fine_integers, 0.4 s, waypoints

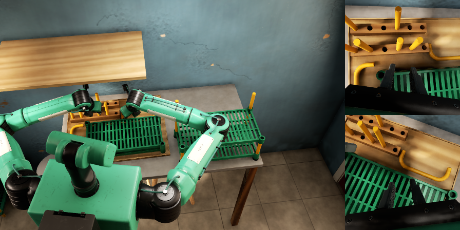R 619 -4 146, 38 30 -87, 71 -70 7, 32. L 619 172 133, 45 -1 -89, 1 -100 2, 32. Base. Camera -440 -330 1363, 66 7 -75, 10 -99 0
61854,-378,14578,-26900,-11483,-7337,3177,61908,17175,13328,30382,287,7173,3181,0,0,0

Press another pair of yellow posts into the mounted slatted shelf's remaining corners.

68535,12793,14284,-25603,-13109,-5856,3177,64432,27705,14113,30752,641,7101,3181,-23,14,1
